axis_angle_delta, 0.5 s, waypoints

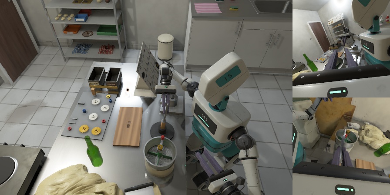R 339 -138 236, 41 76 -51, 90 -43 8, 10. L 361 230 328, -5 -100 -7, -98 6 -18, 32. Base. Camera 781 549 1210, -29 -63 -72, -90 44 -3

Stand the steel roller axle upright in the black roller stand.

right position: 0.6 -2.0 -0.9; rotation: 0.93 0.38 0.01 6.3; gripper: 0.0
left position: 0.0 0.0 0.0; rotation: 0.05 -0.21 0.98 0.2
base: 0.0 0.0 0.0
